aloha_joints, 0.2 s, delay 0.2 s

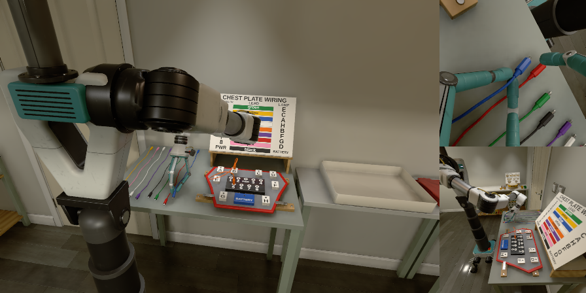R joints 60 26 -86 91 91 -94 -53, 410 -57 886, -50 2 -87, -41 88 25, 26, tips 0 -7 199, 38 22 199, -6 4 199. Torso joints 520. Base. Camera -415 -365 1549, 88 12 -46, 14 -99 2
[1.053, 0.451, -1.495, 1.597, 1.581, -1.636, -0.923, 0.15, 0.000, -0.007, 0.199, 0.038, 0.022, 0.199, -0.006, 0.004, 0.199, 0.520, 0.000, 0.000, 0.000]

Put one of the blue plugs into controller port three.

[1.053, 0.451, -1.496, 1.597, 1.580, -1.636, -0.921, 0.13, 0.000, -0.007, 0.200, 0.034, 0.020, 0.201, -0.006, 0.004, 0.199, 0.520, 0.000, 0.000, 0.000]
